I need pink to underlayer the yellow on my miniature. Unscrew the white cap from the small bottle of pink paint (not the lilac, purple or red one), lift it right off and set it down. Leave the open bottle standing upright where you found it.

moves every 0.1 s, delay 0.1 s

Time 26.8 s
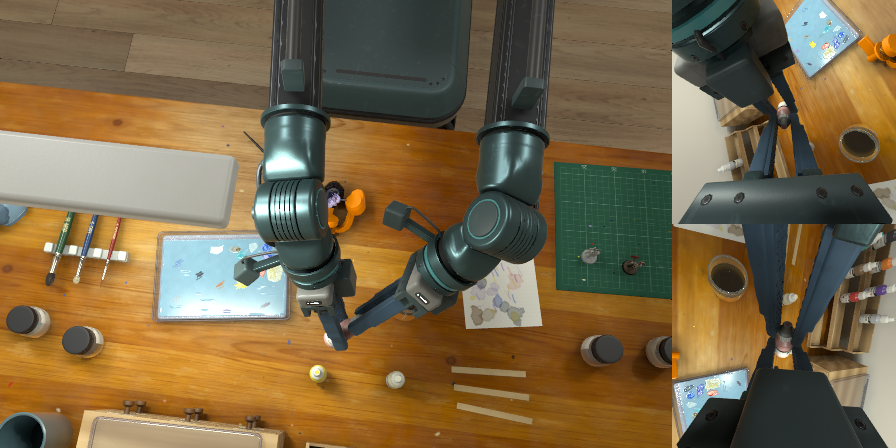C574 R507709268521588457492458410023e495654320 L513701271441575470516548586017e553654315

L501499501536456517500
L501499502536456517500
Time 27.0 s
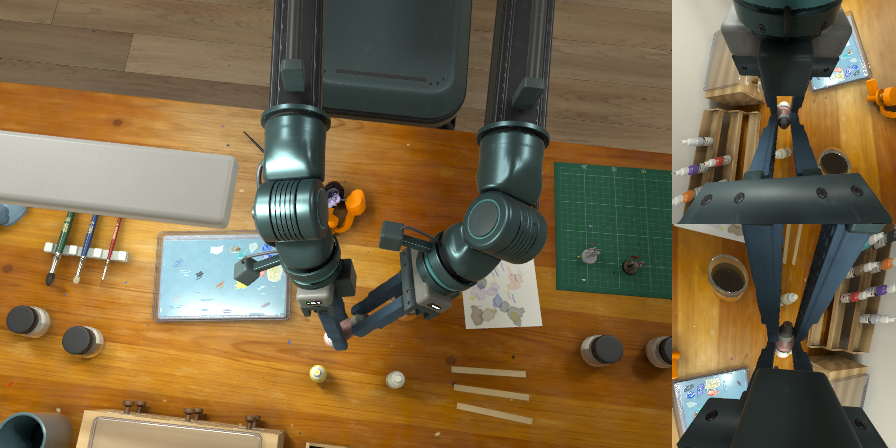C574 R507709268521588457492458410023e495654320 L513701271441575470490530595017e553654315

L501498502536456517500
R499497500 L501498502536456517500
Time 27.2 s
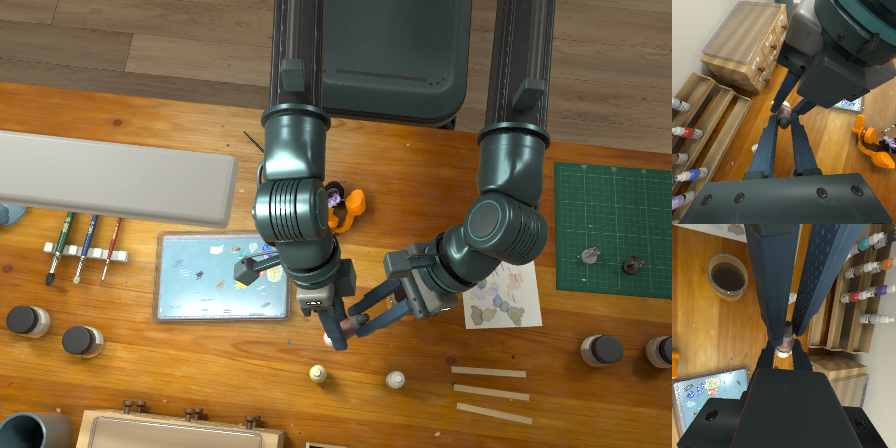C574 R507709268521588457492458410023e495654321 L513701271440575470457502590017e554654315

R498497500 L500498502537455518500
R497498500500501500500 L500498503529465514500
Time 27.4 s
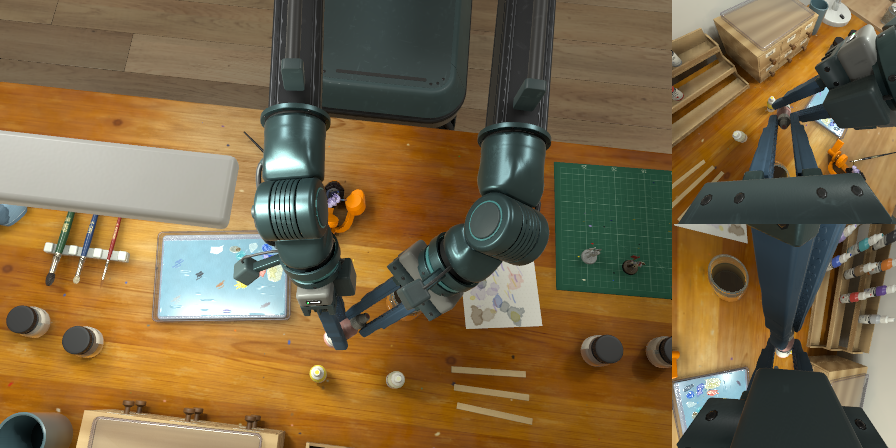C574 R507709268521588457492458410023e494654321 L513701271440574470433473569017e554654315

L501498503514483506500
hold
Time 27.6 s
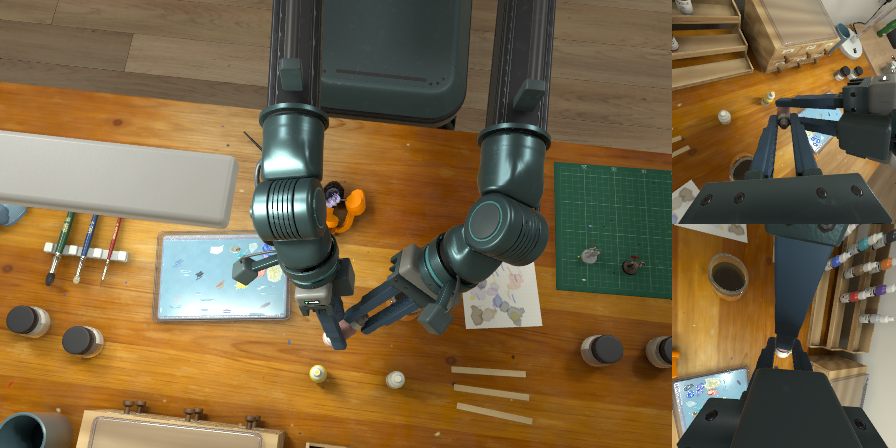C574 R506709269521588457492458410023e494654321 L513701271440574470422452540017e554654315

hold
R497498499499501501506 L500497503501501501506
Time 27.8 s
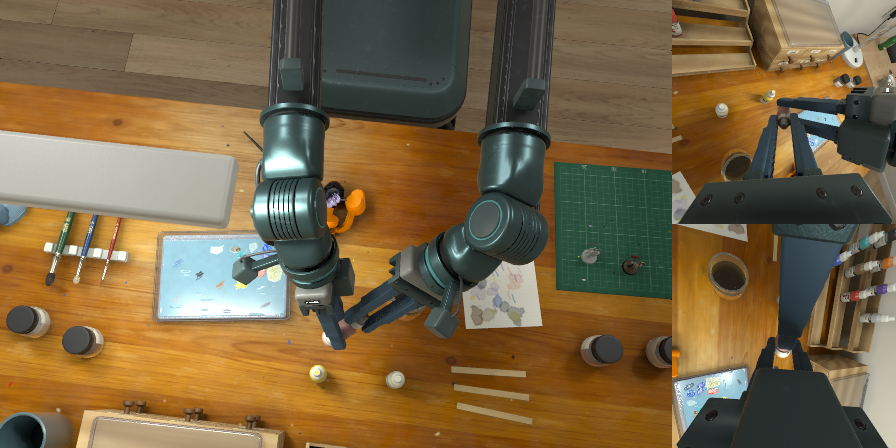C574 R506709269521588457492458410023e494654321 L513701271440574470421450534017e554654315

R494498499500501502500 L500495504501501502500
R492499500500502503500 L500494504501501503500
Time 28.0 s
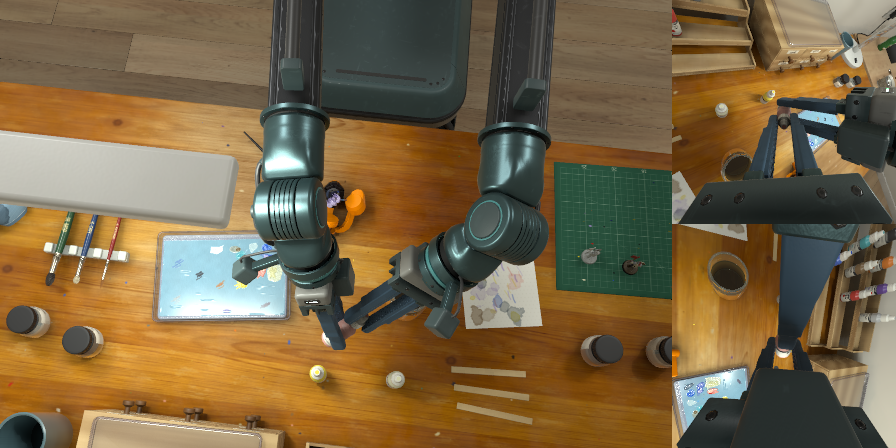C574 R506709268519588456492457410023e494654321 L513701271439574471421448534017e554654315

R491499501500502504500 L500492504502500504500
R490500501500502504500 L500491504502500506500
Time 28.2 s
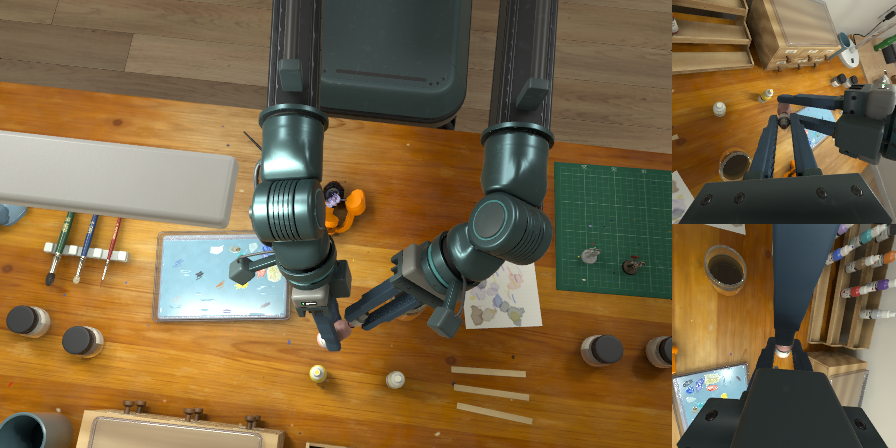C574 R504710268517588456492457410023e494654321 L513700272437573472423446534017e556654315

R490499500500504503500 L501492505502501505500
R494496492499511498500 L505503512503503497500
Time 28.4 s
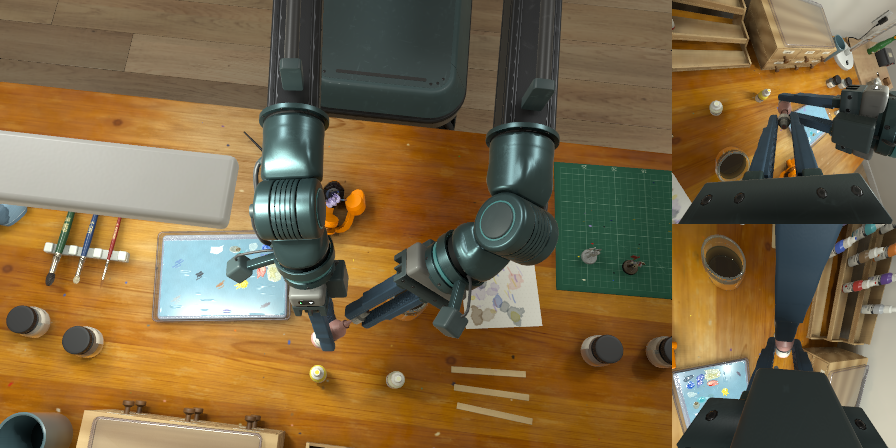C574 R502710268514589456492457410023e494654321 L513699273435571473424443533018e557654315

R500491483497518490500 L510515521503505488500
R503486474495526483500 L518524530504507481500
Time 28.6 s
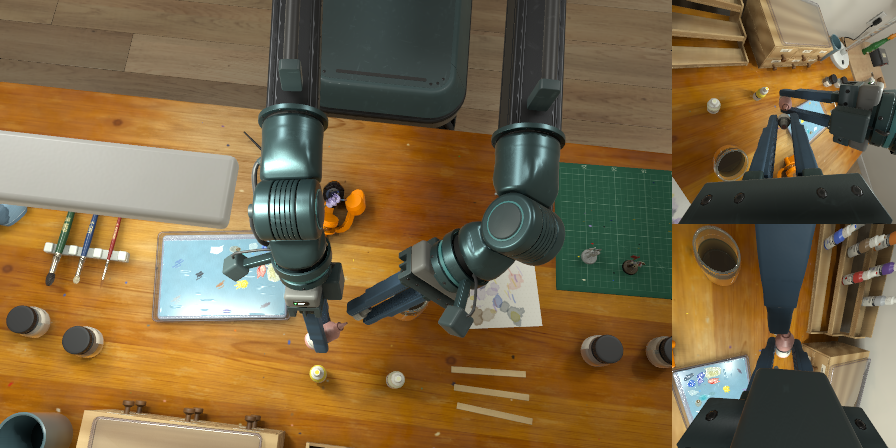C574 R501710267512588455485457411023e494654320 L514699275435572475425443533018e557654315

R504483469494532478500 L525527536506508476500
R504481468494533475500 L531526537507507475500
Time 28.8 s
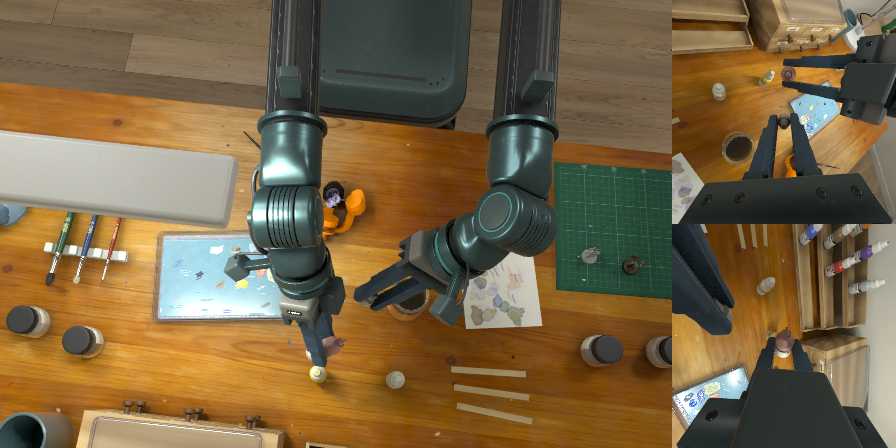C574 R501707259514584448457457420023e494654317 L519706282447583482418455536018e554654320

R503480468494533473500 L535522537507507474500
R501479469494532472500 L538517536507506474500
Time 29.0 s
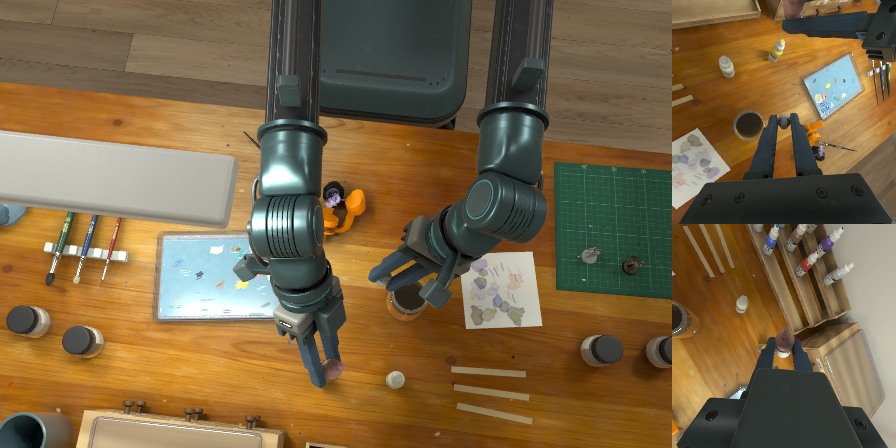C574 R502705254515580442438462431023e494654315 L524711288458590487414465538018e553654322

R501479470494530472500 L538511533506505475500
R500481475495525475500 L534505527505503478500
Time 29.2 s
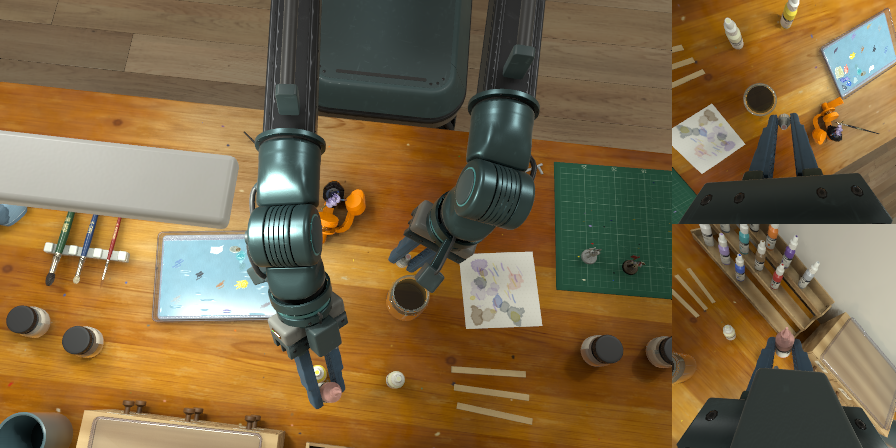C574 R502700246516573433413479455023e493654312 L534715298480598495410484541018e550654327

R500484482496519479500 L528501521504502483500
R500489491498510489500 L515499512503501491500
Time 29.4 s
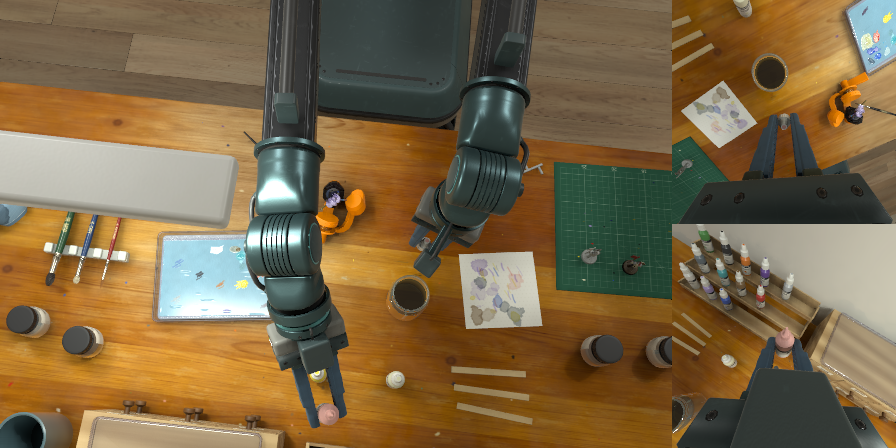C574 R502697240517567428404494472023e493654310 L541717303495600498410496543018e548654330

R500494498499503496500
L500498501500500499500
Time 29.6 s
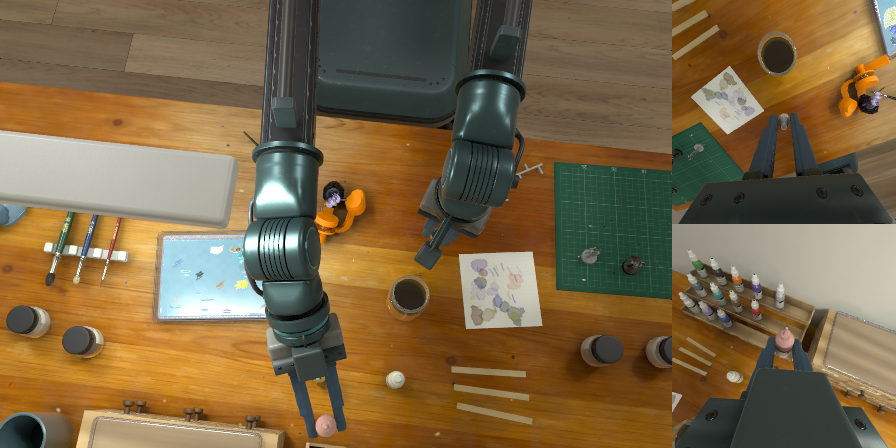C574 R502695239517566426403499477023e493654310 L543717305499600500410499543018e548654330

hold
hold
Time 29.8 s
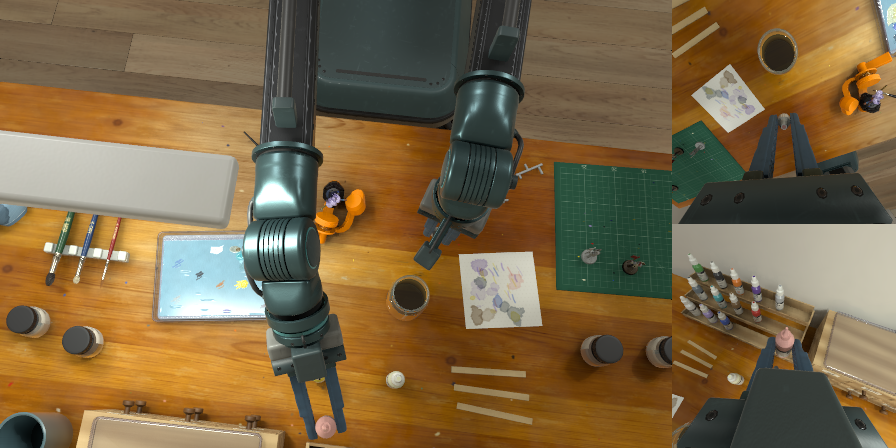C574 R502695239517565426403500477023e493654310 L543717305500600500410500543018e548654330

hold
hold
R501499501 L500500500
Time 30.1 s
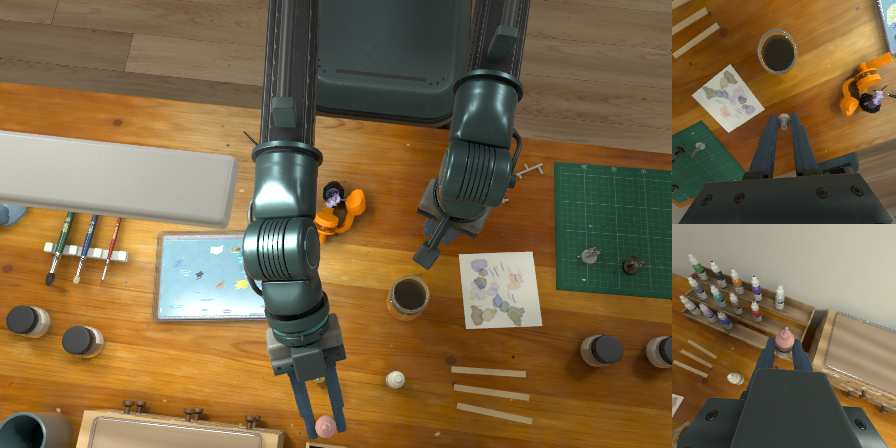C574 R502695239517565426403500477023e493654310 L543717305500600500410500543018e548654330

R501505501e501508499 L500505500e500508498
R500513500e501515498 L500513501e500515499
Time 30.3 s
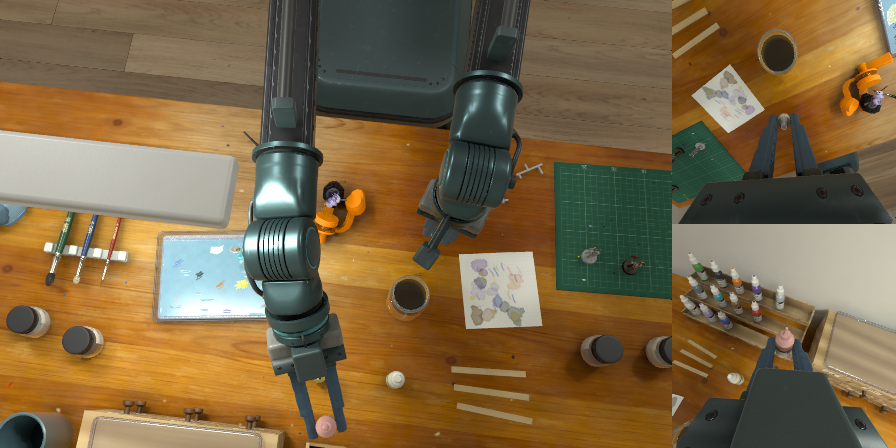C574 R502696239517565426403500477023e493655310 L543718305500600500410500543018e548655330

R500520500e500520497 L500521501e500520499
R500526501e501523496 L500526501e500523499
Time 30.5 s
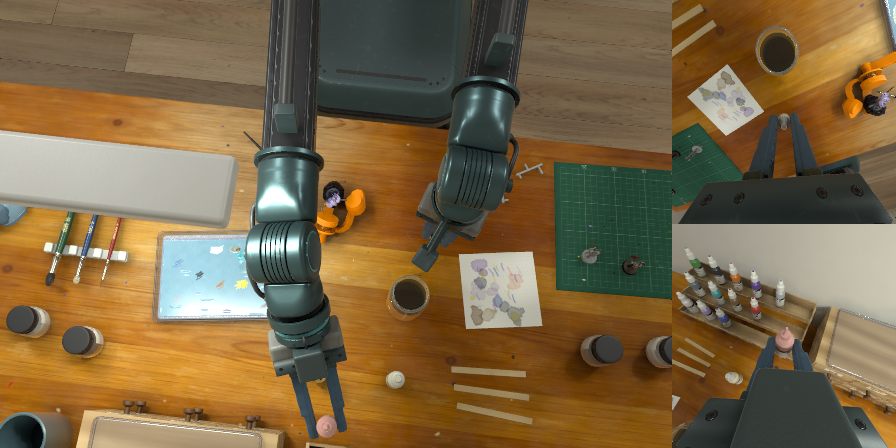C574 R502700239517565426403500477023e493657310 L543721305500600500410500543018e548657330

R500526501e501523496 L500527501e500523499
R500524501e501522498 L500526501e500522499
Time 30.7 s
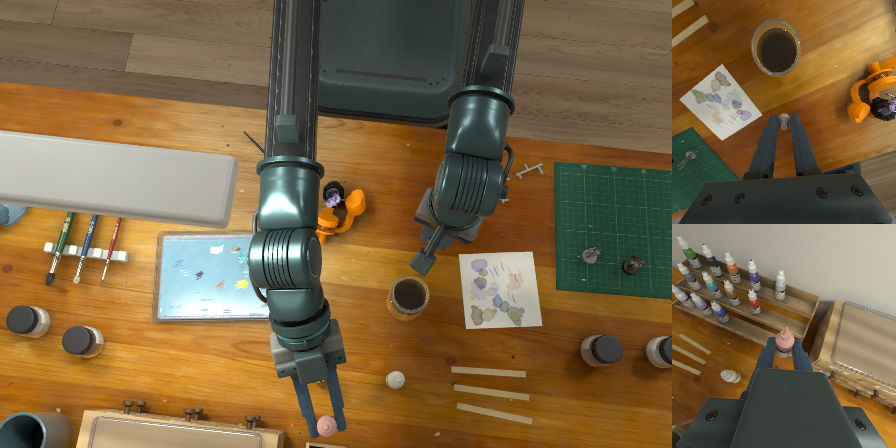C574 R502706239517567427403500477023e493662309 L543726305500600500410500543018e548662330

R500523501e500522498 L500527501e500522498
R500522501e500522499 L500526501e500522498
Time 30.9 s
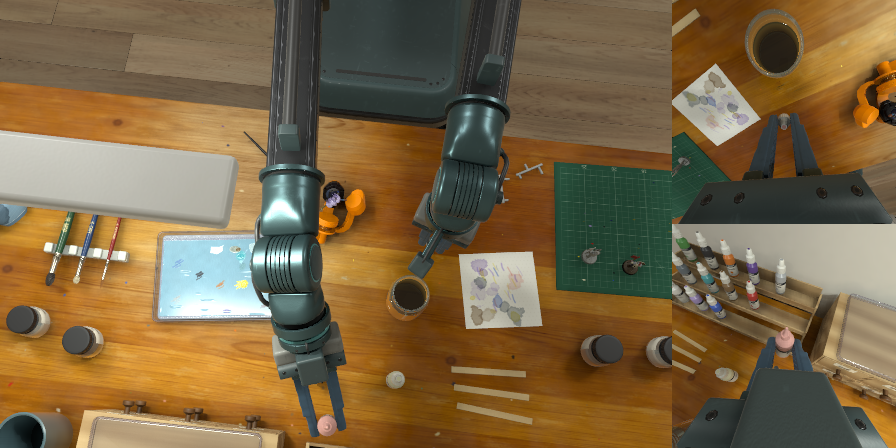C574 R502711239517567428403500477023e493667309 L543731305500600500410500543018e548667330

R500522501e500522499 L500526501e500522498
R500518501e500522501 L500522500e500522498
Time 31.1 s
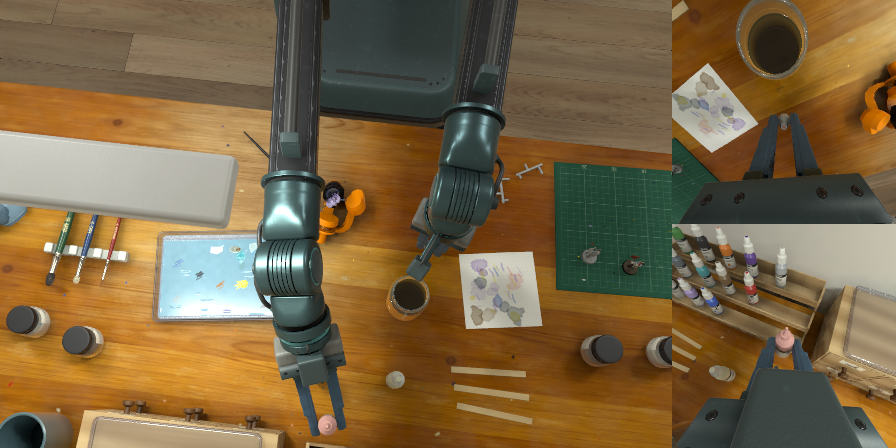C574 R502716239517567427403500477023e493672309 L543736305500600500410500543018e548672330

R500511501e500517502 L500515500e500517498
hold
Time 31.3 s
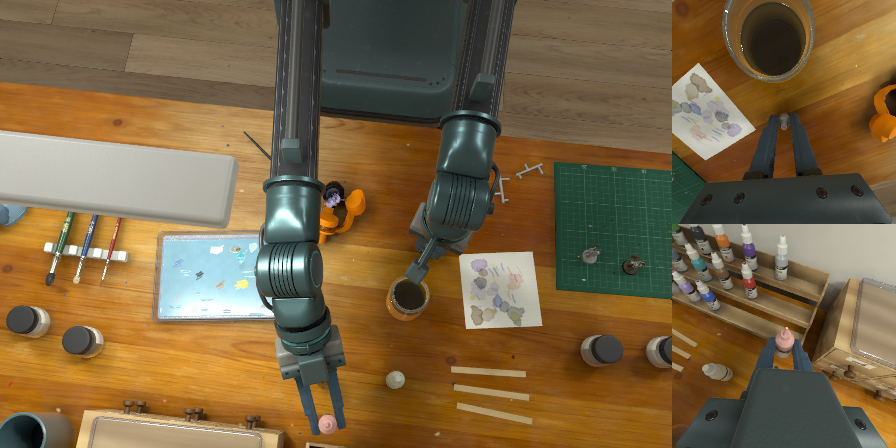C574 R502720239517566427403500477023e493677310 L543741305500600500410500543018e548677330

hold
R500498500
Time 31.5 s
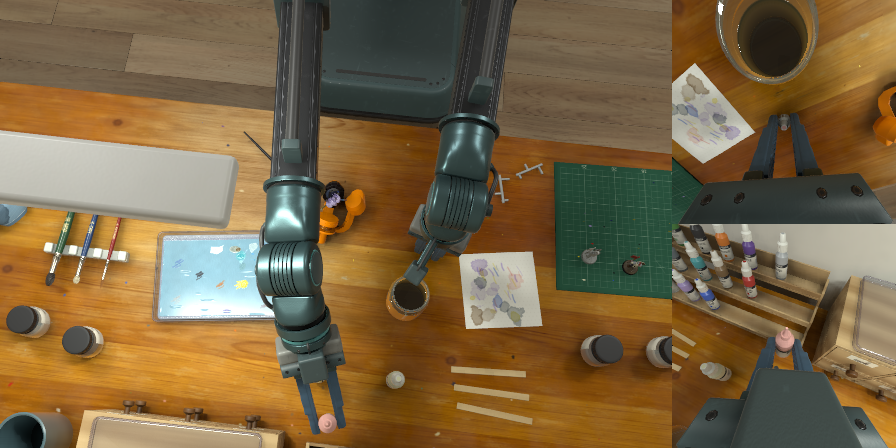C574 R502720239517565426403500477023e493679310 L543742305500600500410500543018e548679330

hold
hold
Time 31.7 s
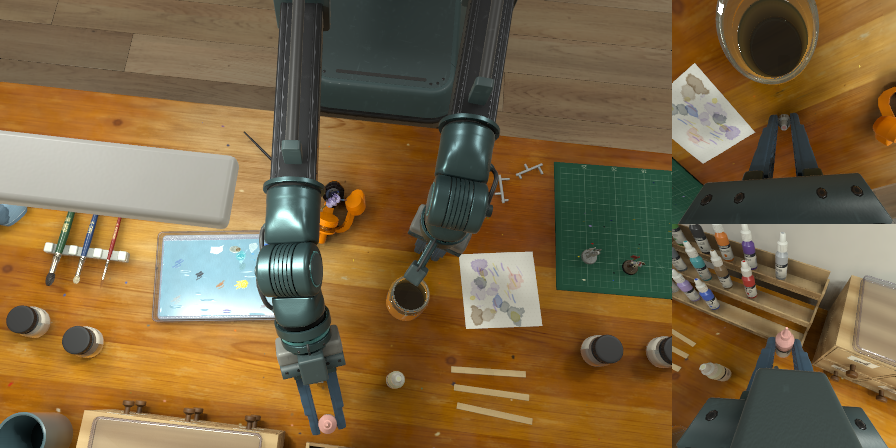C574 R502720239517565426403500477023e493679310 L543742305500600500410500543018e548679330

L500498501500500500524
hold
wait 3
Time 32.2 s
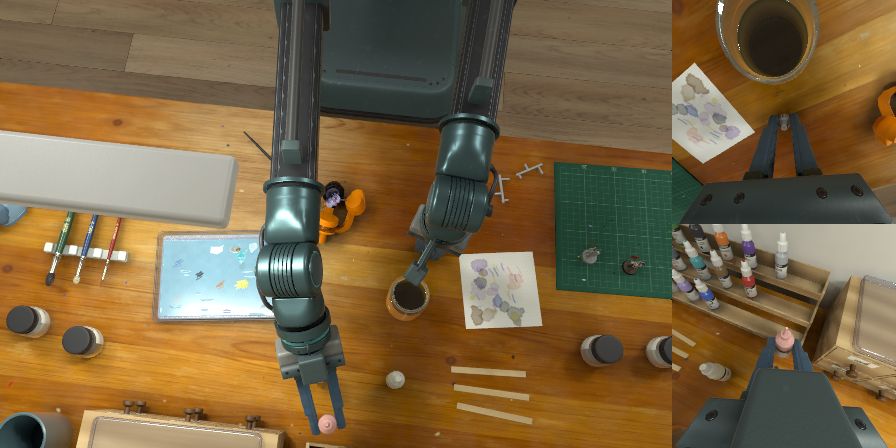C574 R502720239517565426403500477023e493679310 L543742305500600500410500543018e548679330

hold
hold
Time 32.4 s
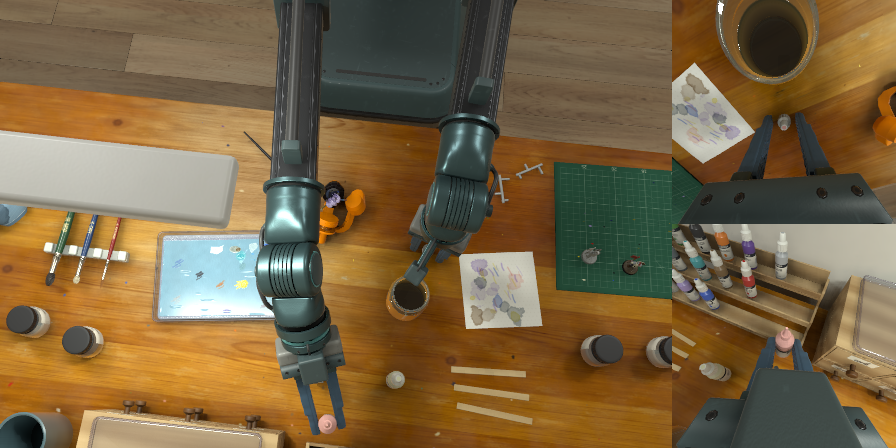C574 R502720239517565426403500477023e493679310 L543742305500600500410500543040e548679330

hold
L500498501498500501500
L500497501492500502500
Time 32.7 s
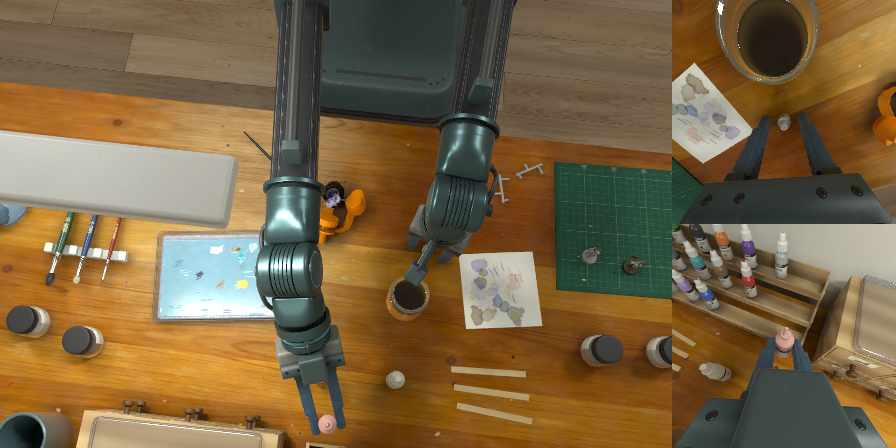C574 R502720239517565426403500477023e493679310 L543742305500600500410500543042e548679330

L501495501485500503500
L500491501479500504500
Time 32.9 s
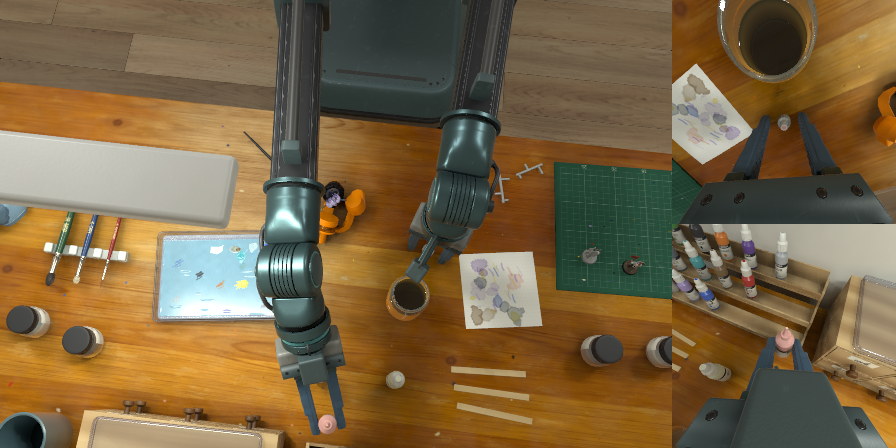C574 R502720239517565426403500477023e493679310 L543742305498600492410502543042e549679337

L500486501475500505500
L500480501474500505500
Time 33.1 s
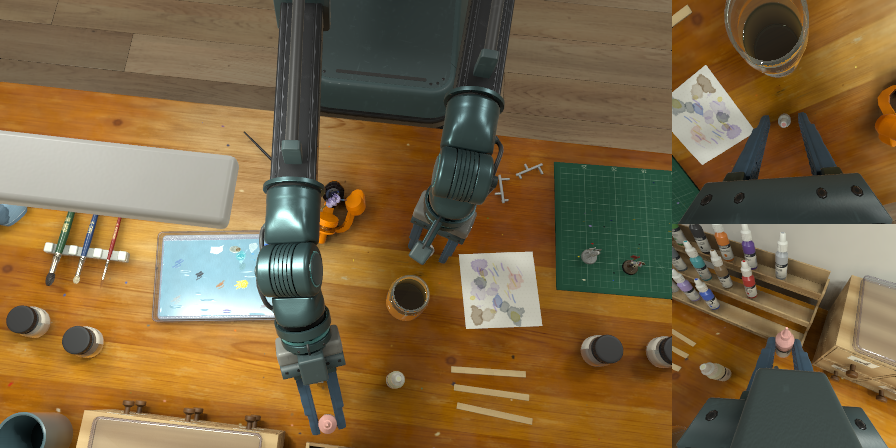C574 R502720239517565426403500477023e493679310 L543741305496598481410505543042e550679342

L500475501474500505500
L500470500474500506500
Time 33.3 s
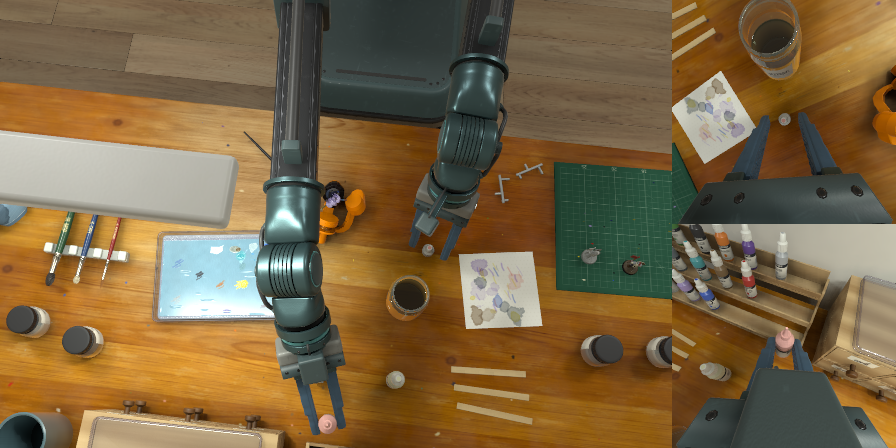C574 R502720239517565426403500477023e493679310 L543737305492592462409509541042e553679353

L500465500474500506500
L501461500474500505500
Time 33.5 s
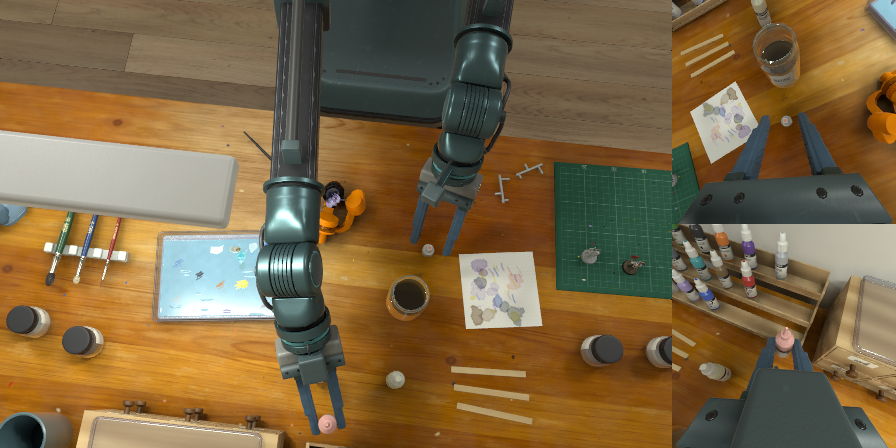C574 R502720239517565426403500477023e493679310 L543730305488581442409514539042e556679368

L500459501475500505500
L500463501479500504500
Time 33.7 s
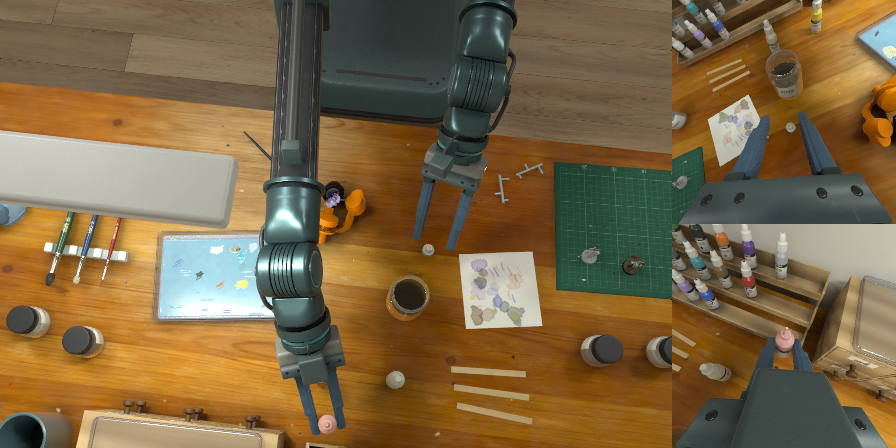C574 R502720239517565426403500477023e493679310 L543724305486571431408517536042e557679373

L500471501485500503500
L500484501492500502500
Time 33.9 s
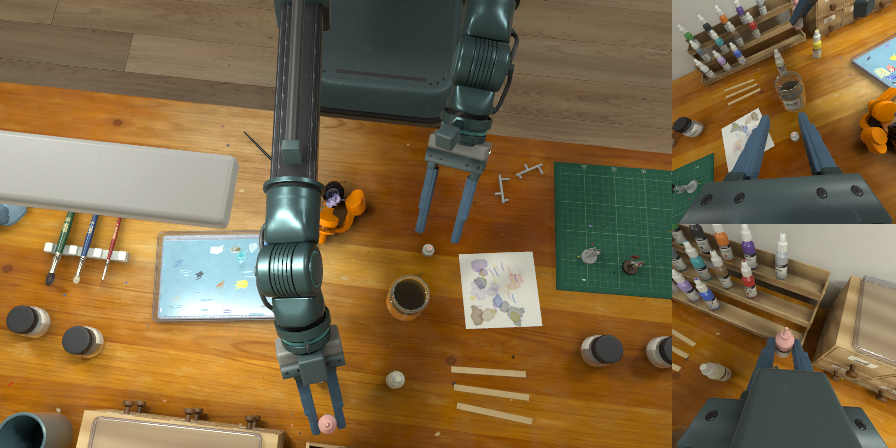C574 R502720239517565426403500477023e493679310 L543716305484559421408520534042e558679379

hold
hold
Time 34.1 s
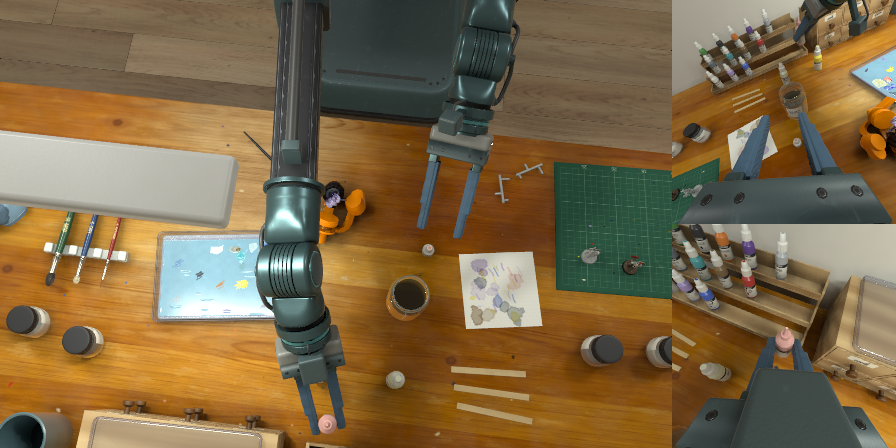C574 R502720239517565426403500477023e493679310 L543713305483553417408520532042e559679382

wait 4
L500498501
hold
hold
R500499501 L500499501
R500504501e500507500 L500505501e499507499
